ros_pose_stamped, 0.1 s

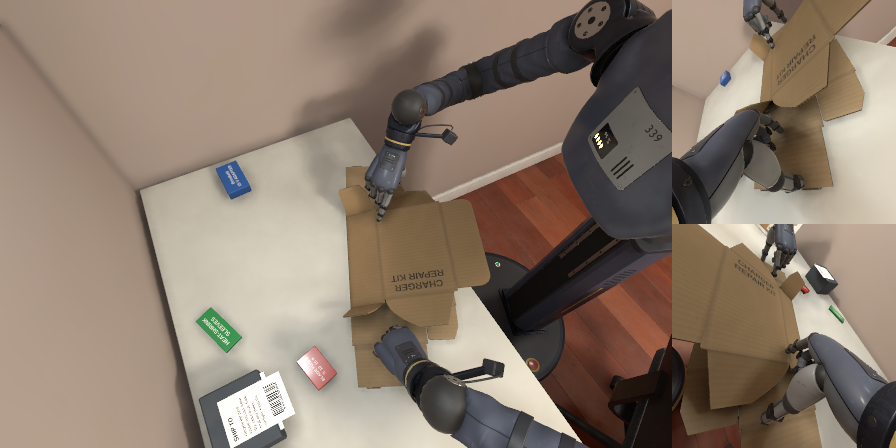R 456 -118 45, -2 2 -100, 53 85 0, 69, tips 15 -12 123, 16 100 125, 6 44 74, -10 40 67, -21 39 59. L 488 240 17, 4 1 -100, -26 97 0, 51, tips 17 -2 124, 15 -92 125, 6 -43 74, -10 -41 66, -22 -39 60. Base. Camera 623 381 776, -4 -52 -85, -100 9 0
right_pose: {position: {x: 0.4559, y: -0.1175, z: 0.0454}, orientation: {x: -0.277, y: -0.961, z: -0.006, w: 0.014}}
right_gripper: {position: 0.0689}
right_thumb: {thumb_x: 0.0150, thumb_y: -0.0118, thumb_z: 0.1230}
right_index: {index_x: 0.0162, index_y: 0.1005, index_z: 0.1255}
right_middle: {middle_x: 0.0060, middle_y: 0.0438, middle_z: 0.0738}
right_ring: {ring_x: -0.0097, ring_y: 0.0404, ring_z: 0.0665}
right_little: {little_x: -0.0207, little_y: 0.0390, little_z: 0.0594}
left_pose: {position: {x: 0.4878, y: 0.2397, z: 0.0165}, orientation: {x: -0.131, y: 0.991, z: 0.003, w: 0.020}}
left_gripper: {position: 0.0507}
left_thumb: {thumb_x: 0.0169, thumb_y: -0.0018, thumb_z: 0.1244}
left_index: {index_x: 0.0150, index_y: -0.0918, index_z: 0.1252}
left_middle: {middle_x: 0.0060, middle_y: -0.0434, middle_z: 0.0740}
left_ring: {ring_x: -0.0099, ring_y: -0.0407, ring_z: 0.0659}
left_little: {little_x: -0.0217, little_y: -0.0392, little_z: 0.0598}
base: {forward: 0.0000, left: 0.0000, turn_left: 0.000}

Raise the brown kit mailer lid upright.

right_pose: {position: {x: 0.4552, y: -0.1174, z: 0.0384}, orientation: {x: -0.272, y: -0.962, z: 0.006, w: 0.022}}
right_gripper: {position: 0.0541}
right_thumb: {thumb_x: 0.0154, thumb_y: -0.0111, thumb_z: 0.1231}
right_index: {index_x: 0.0192, index_y: 0.0913, index_z: 0.1278}
right_middle: {middle_x: 0.0060, middle_y: 0.0439, middle_z: 0.0738}
right_ring: {ring_x: -0.0097, ring_y: 0.0405, ring_z: 0.0667}
right_little: {little_x: -0.0204, little_y: 0.0390, little_z: 0.0594}
left_pose: {position: {x: 0.4856, y: 0.2414, z: 0.0029}, orientation: {x: -0.127, y: 0.992, z: 0.011, w: 0.015}}
left_gripper: {position: 0.0357}
left_thumb: {thumb_x: 0.0142, thumb_y: -0.0089, thumb_z: 0.1248}
left_index: {index_x: 0.0170, index_y: -0.0875, index_z: 0.1266}
left_middle: {middle_x: 0.0060, middle_y: -0.0434, middle_z: 0.0741}
left_little: {little_x: -0.0217, little_y: -0.0393, little_z: 0.0597}
base: {forward: 0.0001, left: 0.0000, turn_left: 0.000}
